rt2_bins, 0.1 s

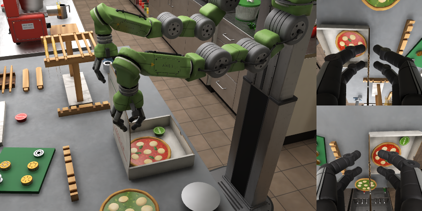R 662 -127 1155, 2 17 -98, -99 11 0, 31, tips 18 -23 146, 18 24 146, -18 23 147, -18 -23 147. L 697 199 1156, -2 -17 -98, 99 -10 0, 13, tips 18 14 147, 18 -15 147, -18 -15 147, -18 17 146. Base. Camera 978 1030 1826, -35 -75 -56, -91 41 2

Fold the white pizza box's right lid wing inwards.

0 128 128 127 128 128 128 211 128 129 128 128 127 128 128 127 128 128 129 128 128 128 127 128 128 128 246 128 127 128 128 129 128 128 129 128 128 127 128 128 128 128
